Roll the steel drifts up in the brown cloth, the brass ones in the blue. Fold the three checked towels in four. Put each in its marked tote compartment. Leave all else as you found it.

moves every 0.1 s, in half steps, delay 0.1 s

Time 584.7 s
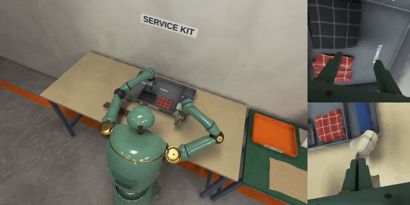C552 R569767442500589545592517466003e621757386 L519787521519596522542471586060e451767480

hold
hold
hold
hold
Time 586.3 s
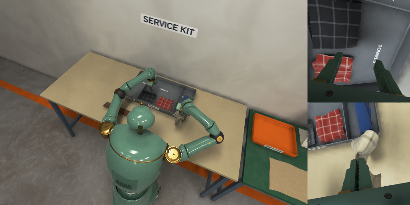C552 R569767442500589545592517466003e621757386 L519787521519596522542471586060e451767480

hold
hold
hold
hold
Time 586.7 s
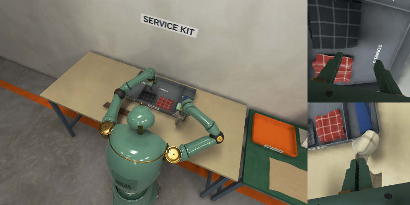C552 R569767442500589545592517466003e621757386 L519787521519596522542471586060e451767480

hold
hold
hold
hold
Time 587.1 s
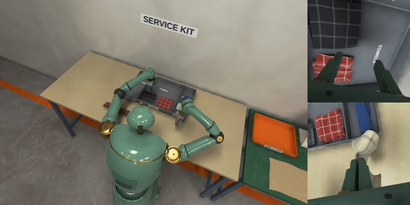C552 R569767442500589545592517466003e621757386 L519787521519596522542471586060e451767480

hold
B500501500
B500507500
B500517500
B500527500
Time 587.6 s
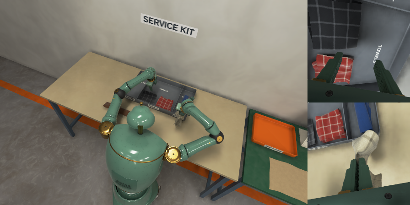C552 R569767442500589545592518466003e620757386 L518787521519596522542471586060e449767480

B501536500
B501545499
B501552499
B501558499
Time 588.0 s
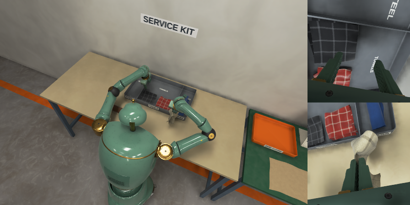C552 R554767448500589545592518466003e606757392 L504787527519596522542472586060e435767486

B501563499
B501567499
B501568500
B501567500
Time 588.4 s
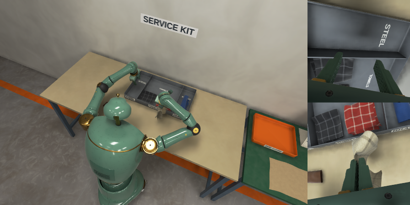C552 R529767458500589545592517465003e581757402 L479787537519596522542471586060e411767496

B501564499
B501560499
B501555499
B501548500
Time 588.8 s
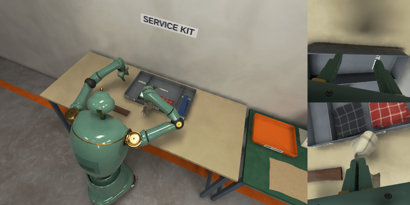C552 R503767468500589545592517465003e555757412 L453787547520596522542471586060e385767506

B501540500
B501531500
B500521500
B500510500
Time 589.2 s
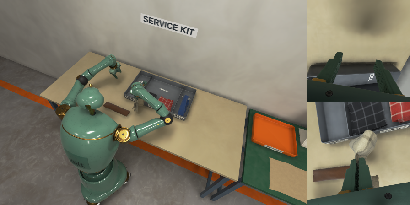C552 R487767475500589545592517465003e538757419 L437787554520596522542471586060e368767513

hold
hold
hold
hold
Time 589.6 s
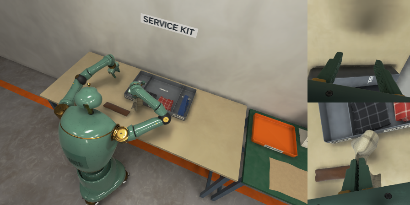C552 R485767476500589545592517465003e536757419 L435787555519596522542471586060e366767514

hold
hold
hold
hold
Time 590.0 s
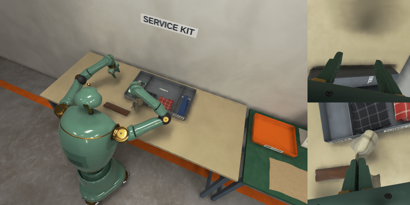C552 R485767476500589545592517465003e536757419 L435787555519596522542471586060e366767514

hold
hold
hold
hold
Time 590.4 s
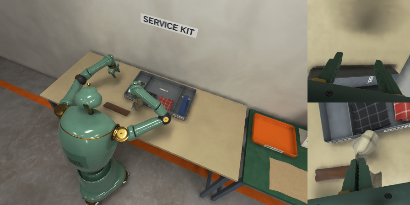C552 R485767476500589545592517465003e536757419 L435787555519596522542471586060e366767514

hold
hold
hold
hold
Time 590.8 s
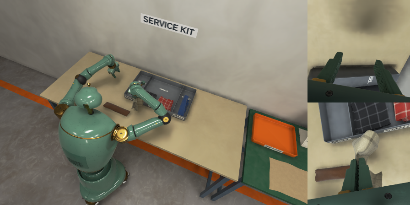C552 R485767476500589545592517465003e536757419 L435787555519596522542471586060e366767514

hold
hold
hold
hold
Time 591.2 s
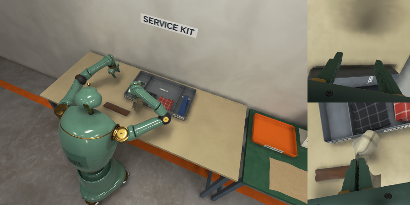C552 R485767476500589545592517465003e536757419 L435787555519596522542471586060e366767514

hold
hold
hold
hold
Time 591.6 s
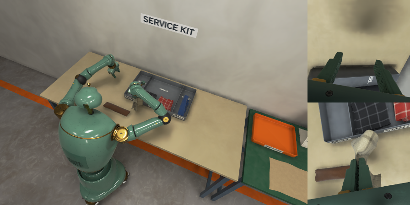C552 R485767476500589545592517465003e536757419 L435787555519596522542471586060e366767514

hold
hold
hold
R497498530 L495496493495500493503
